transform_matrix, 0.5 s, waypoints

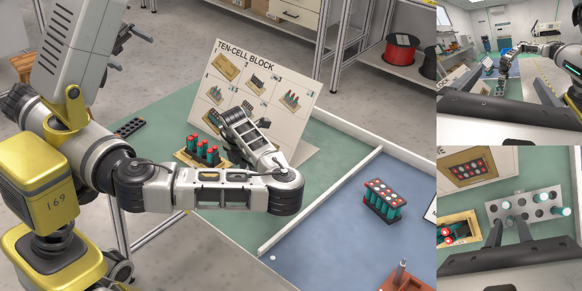R 444 -203 80, 30 -1 -95, -3 -100 0, 30. L 338 126 370, 3 -100 -7, -94 0 -33, 110. Base. Camera -387 -854 996, 58 53 -62, 68 -74 0
right matrix: 0.953 -0.033 0.302 0.444 -0.030 -0.999 -0.014 -0.203 0.303 0.004 -0.953 0.080; gripper: 0.030
left matrix: -0.330 -0.944 0.027 0.338 -0.075 -0.002 -0.997 0.126 0.941 -0.331 -0.070 0.370; gripper: 0.110
base: 0.000 0.000 0.000

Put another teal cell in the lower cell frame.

right matrix: 0.952 -0.033 0.303 0.444 -0.030 -0.999 -0.014 -0.203 0.304 0.004 -0.953 0.077; gripper: 0.000
left matrix: -0.331 -0.943 0.027 0.338 -0.075 -0.002 -0.997 0.126 0.941 -0.332 -0.070 0.370
